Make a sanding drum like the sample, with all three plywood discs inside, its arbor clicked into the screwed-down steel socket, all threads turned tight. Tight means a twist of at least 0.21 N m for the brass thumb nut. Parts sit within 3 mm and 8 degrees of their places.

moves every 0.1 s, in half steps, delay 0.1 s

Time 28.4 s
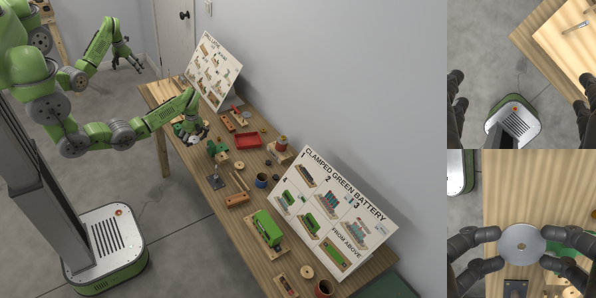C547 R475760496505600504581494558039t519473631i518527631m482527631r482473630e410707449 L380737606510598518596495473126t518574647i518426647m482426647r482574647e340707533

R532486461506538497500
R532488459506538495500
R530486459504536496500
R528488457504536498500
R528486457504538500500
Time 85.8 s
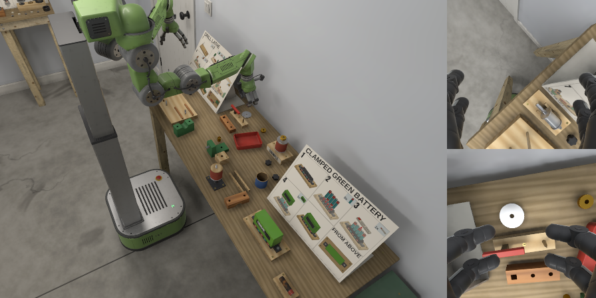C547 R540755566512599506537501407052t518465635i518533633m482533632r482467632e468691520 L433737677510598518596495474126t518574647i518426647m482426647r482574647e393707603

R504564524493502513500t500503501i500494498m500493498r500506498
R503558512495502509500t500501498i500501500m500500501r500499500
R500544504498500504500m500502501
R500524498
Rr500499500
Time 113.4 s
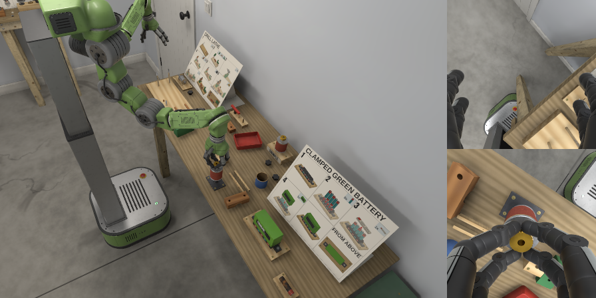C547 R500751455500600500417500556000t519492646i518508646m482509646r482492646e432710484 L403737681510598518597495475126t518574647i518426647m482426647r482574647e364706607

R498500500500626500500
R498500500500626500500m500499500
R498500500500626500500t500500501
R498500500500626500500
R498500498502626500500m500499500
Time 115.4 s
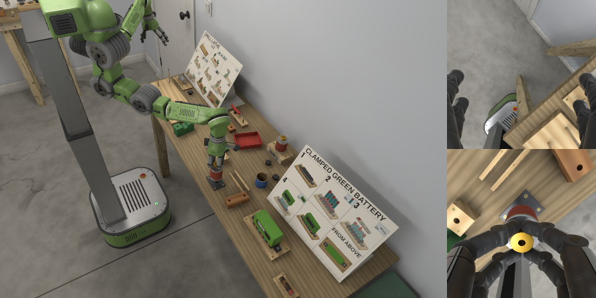C547 R501752455500600500466500406002t519491646i518508646m482510647r482492646e430694485 L403737680510598518597495475126t518574647i518426647m482426647r482574647e365706607

R496498500500552500500t500496501i500504501m500502500r500496501
Rt500493501i500508501m500506501r500492501
R498498500500502500500t499492500i500509501m500508501r500491501
Ri500508500m500506500r500493500
Ri500504500r500497500
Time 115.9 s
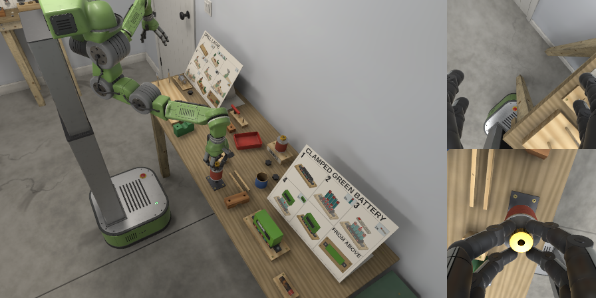C547 R500752455500600500428500431014t519485647i518514647m482514647r482486647e429692485 L404737680510598518597495475126t518574647i518426647m482426647r482574647e365706607

Ri500501500
hold
R500498498500472500500
R498496498500426500500
R498496500500390500500
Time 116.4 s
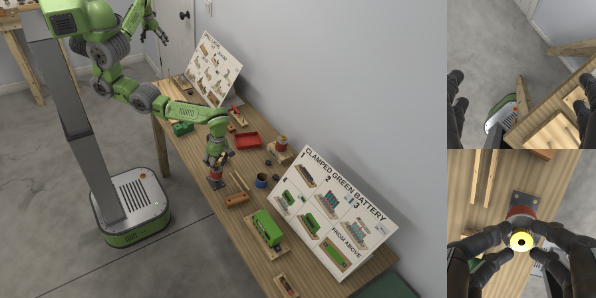C547 R501752455500600500438500422020t518482646i518518647m482517646r482483647e430692485 L403737681510598518597495475126t518574647i518426647m482426647r482574647e365706607

R496498500500376500500
R498498500500374500500
R498500500500374500500
R498500500500374500500
R498498498500374500500
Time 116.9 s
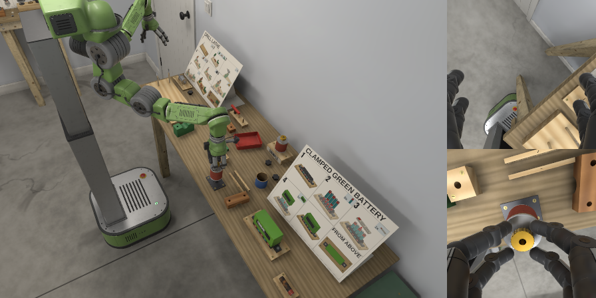C547 R500751455500600500540500408020t518482646i518518647m482517646r482483647e430696485 L403737681510598518597495475126t518574647i518426647m482426647r482574647e365706607

R498498498500374500500
R498500498500372500500
R498500500500374500500
R498498500500374500500
R498498500500374500500
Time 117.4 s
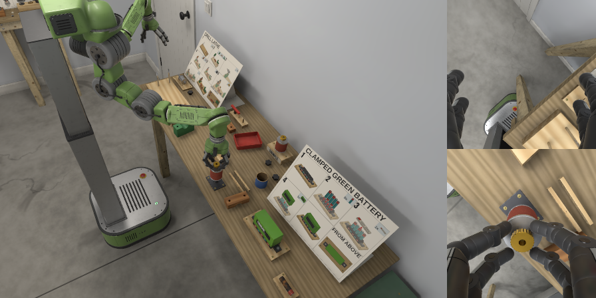C547 R500751455500600500600500496020t518482646i518518647m482517646r482483647e430700485 L403737681510598518597495475126t518574647i518426647m482426647r482574647e365706607

R498498500500372500500
R498500498498374500500
R500498498500374500500
R498500500500374500500
R498498500500374500500
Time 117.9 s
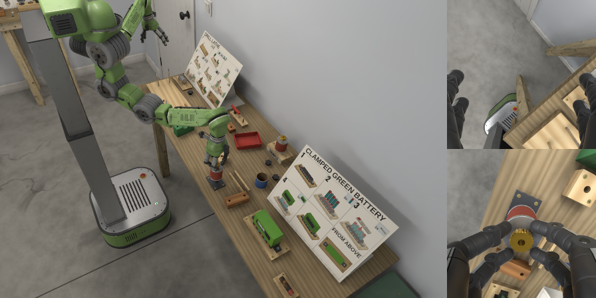C547 R501751455500600500547500588020t518482646i518518647m482517646r482483647e431705485 L403737681510598518597495475126t518574647i518426647m482426647r482574647e365706607

R498500500500374500500
R498498500500374500500
R498498500500374500500
R498498498498374500500
R498498498500374498500
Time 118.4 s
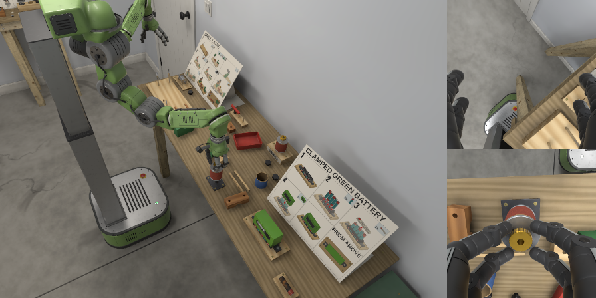C547 R501751455500600500442500581020t518482646i518518647m482517646r482483647e432709484 L403737681510598518597495475126t518574647i518426647m482426647r482574647e365706607

R496500500500374500500
R498500500500374500500t500505500i500495500m500495500r500505500e500506500
R498502500500374500500
R498502500500400500500t500505500i500495500r500505500
R498500500500448500500t500501500i500499500m500499500r500502500
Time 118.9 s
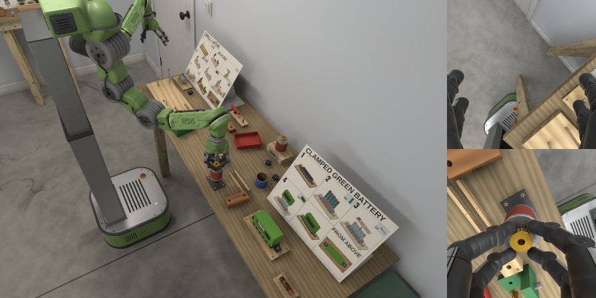C547 R500752455500600500401500485012t518486646i518514647m482514647r482486647e433712484 L403737680510598518597495475126t518574647i518426647m482426647r482574647e364706607

Rt500505498i500491497m500492497r500509497
Rt500512495i500482492m500482492r500518492
R496500500500500498500t500514494i500480491m500481491r500519491
Rt500509496i500487494m500488495r500512494
R498498500t500506498i500490496m500490497r500510496
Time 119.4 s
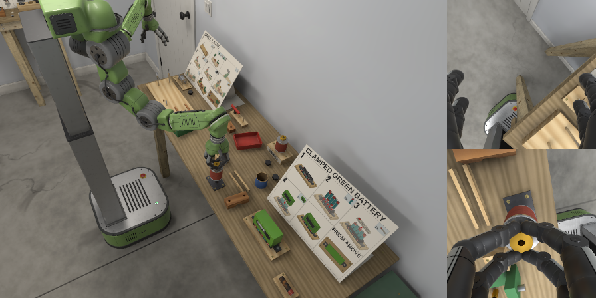C547 R500752455500600500404500472000t518492645i518506644m482506644r482494644e433713484 L404737680510598518597495475126t518574647i518426647m482426647r482574647e364706607

Rt500505498i500492496m500492497r500508496
R498498500500528500500t500504498i500493497m500493497r500507497
R498498500500574500500t500504499i500494498m500494498r500506498
R498498500500610500500t500503499i500495498m500496498r500505498
R498498500500624500500
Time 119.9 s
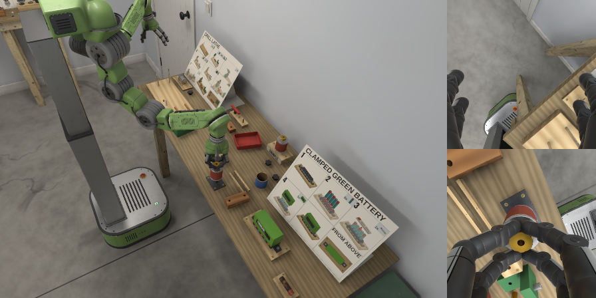C547 R500752455500600500400500504000t519492645i518507645m482507645r482493645e433712484 L404737680510598518597495475126t518574647i518426647m482426647r482574647e364706607

R498498500500626500500i500495498m500495498
R498500500500628500500m500496499r500505498e498486502
R498498500500628500500t499502499i500496499r500504499
R498498500502626500500i500497499m500497499
R498500500502626500500t499502500r500503499
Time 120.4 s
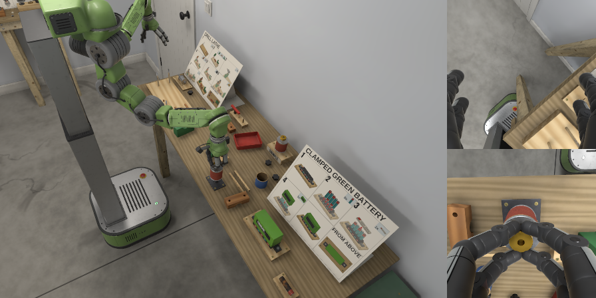C547 R501752455500600500460500592000t519492646i518507645m482507645r482492646e432707485 L404737680510598518597495475126t518574647i518426647m482426647r482574647e364706607

R498500498500626500500t500502500i500498499m500498500r500503499
R496500500500626500500t500501500m500499500r500502500
R496500500500626500500i500499500r500501500
R498500500500626500500m500499500e496488502
R496500500500626500500i500500501m500501500r500500499
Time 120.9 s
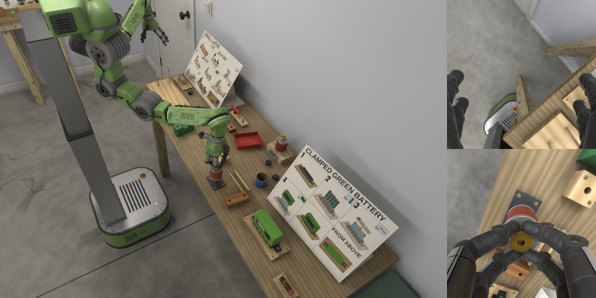C547 R501752455500600500564500576000t519491646i518508646m482508646r482492646e431702485 L404737680510598518597495475126t518574647i518426647m482426647r482574647e364706607

R496500500500626500500t499500500
R496500500502628500500r500499500
R498500500502628498500i500500499
R498500500500626500500
R496500500500626500500i500501500
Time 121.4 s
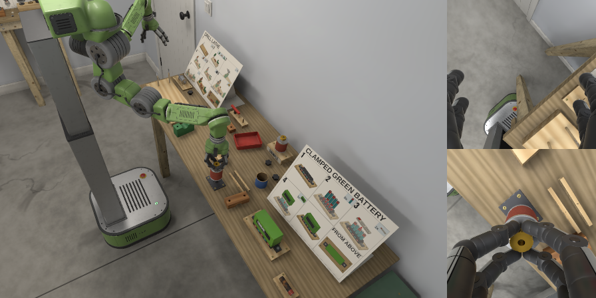C547 R501752455500600500597500475001t518491646i518508646m482509646r482492646e430697485 L404737680510598518597495475126t518574647i518426647m482426647r482574647e364706607

R498500500500626500500t500499500e498486502
R498500500500628498500e498498500
R498500500500626500500
R498500500500626500500t500501500i500499500m500499500e500504500 Le500498500
R498500500500626500500t500502500i500497499m500498500r500501500e500504500
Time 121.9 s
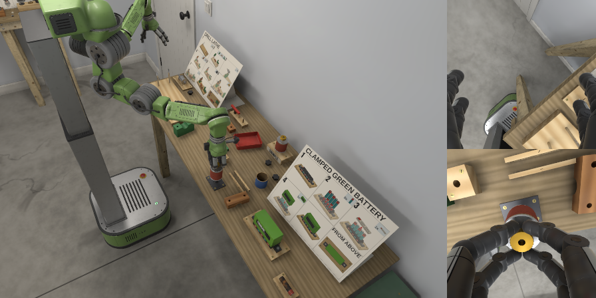C547 R500752455500600500521500402003t519490646i518509646m482509646r482492646e430693485 L403737681510598518597495475126t518574647i518426647m482426647r482574647e364706607

R498500500500626498500m500497500r500502500e498504500
R498500500500626498500m500498500r500501500
R498500500500600500500t500500499i500499500m500499500r500500499
R498500500502554500500t500497500i500503500m500504500r500496500
Rt500493500i500507500m500508500r500492501
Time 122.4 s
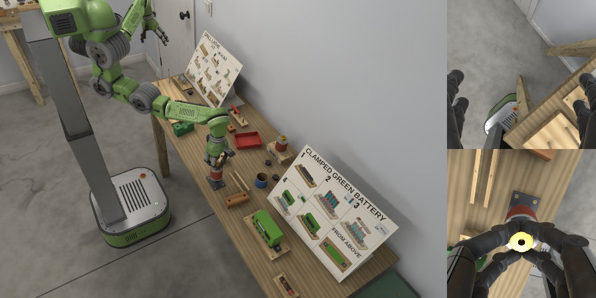C547 R500752455500600500430500429002t519491646i518509646m482508646r482492645e430692485 L403737681510598518597495475126t518574647i518426647m482426647r482574647e364706607

Rt500492500i500509500m500509500r500491501
Ri500509501m500508501r500491501
Ri500505500m500504500r500496500
R498496500500474500500i500501500m500501500e502510500 Le500498500
R498496498498426500500
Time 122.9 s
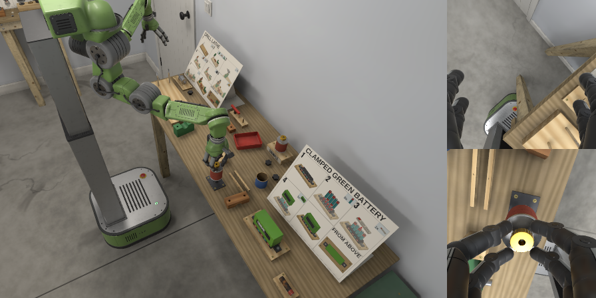C547 R500752455500600500429500430020t519483646i518518646m482518646r482482646e430692485 L403737681510598518597495475126t518574647i518426647m482426647r482574647e364706607

R498496498498388500500
R498498500500374500500
R498500500500374500500
R498498500500374500500
R498498498500374500500
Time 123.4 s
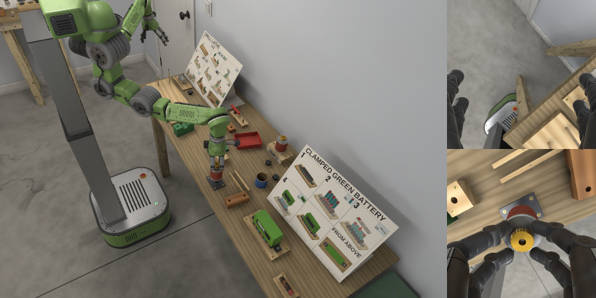C547 R500752455500600500519500402019t519482646i518518646m482518646r482482646e430696485 L404737681510598518597495475126t518574647i518426647m482426647r482574647e364705606

R498498498500374500500
R498500500500374500500
R498498500500374500500
R498498500500374500500
R498498498500374500500
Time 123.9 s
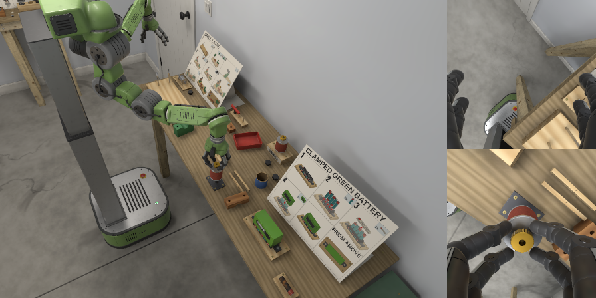C547 R500752455500600500597500474019t519482646i518518646m482518646r482482646e430700485 L403737681510598518597495475126t518574647i518426647m482426647r482574647e364705606

R498500498500374500500
R498500500500374500500
R498500500498374500500
R498498500498374500500
R498498500500374500500
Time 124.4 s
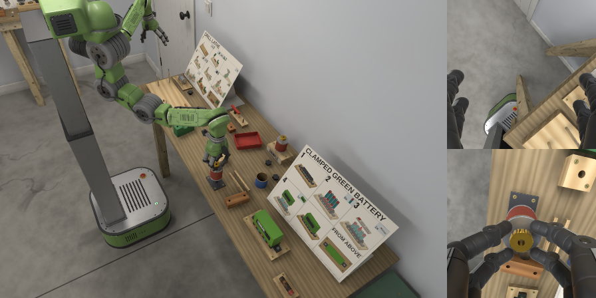C547 R500752455500600500566500575019t519482646i518518646m482518646r482482646e431705485 L403737681510598518597495475126t518574647i518426647m482426647r482574647e364705606

R498498500500374500500
R498500498500372500500
R498500498498374500500
R498498500498374500500
R498500500500374500500
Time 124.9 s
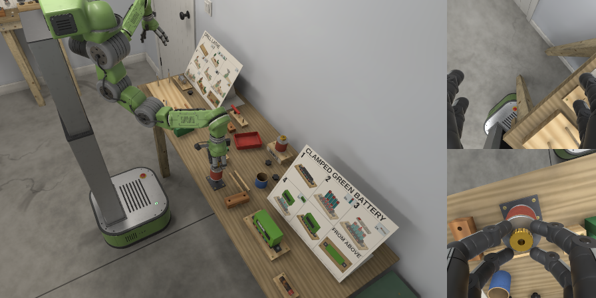C547 R500752455500600500462500592019t519482646i518518646m482518646r482482646e432709484 L403737680510598518597495475126t518574647i518426647m482426647r482574647e364705606

R498498500500374500500
R498498498500374500500e500506500
R498498500498374500500t500504500i500496500m500496500r500504500
R496502500500374500500
R498502500500400500500i500496500m500496500r500504500
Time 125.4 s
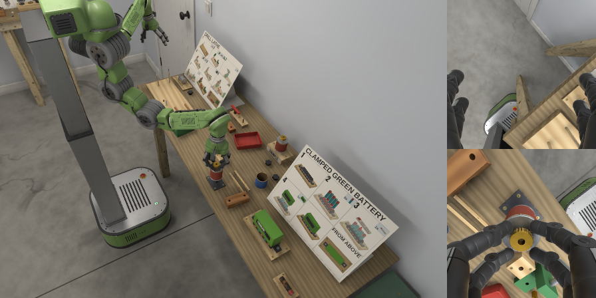C547 R501752455500600500400500506016t519484646i518516646m482516646r482484646e433711484 L403737680510598518597495475126t518574647i518426647m482426647r482574647e364705606

R498500498500448500500t500504500i500496500m500496500r500504500
Ri500496500m500496500r500504500
Rt500505498i500492497m500491497r500509497
Rt500512494i500482491m500482491r500519491
R498498500500526500500t500506497i500491496m500491496r500509496
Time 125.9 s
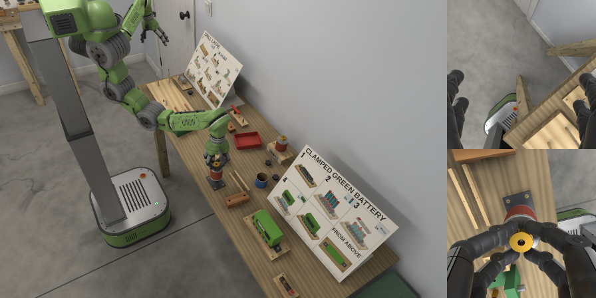C547 R500752455500600500404500472004t519490645i518510645m482508645r482491645e433713484 L404737680510598518597495475126t518574647i518426647m482426647r482574647e364705606

R498498500500574498500t499505499i500491497
R498496500500612498500t499505498i500490496m500492496r500508496
R498496500500624500500t499507497i500488495m500490495r500510495
R500498500500626500500i500488494m500489495r500511495
R500496498500626500500t499509497i500487494m500488495r500512495
